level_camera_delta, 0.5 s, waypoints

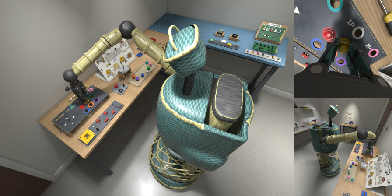R -533 881 708, 0 100 0, 4 0 100, 30. Base. Camera 980, -4 79 61, 100 5 0

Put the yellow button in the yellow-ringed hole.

R501510501500500500470 B500500500
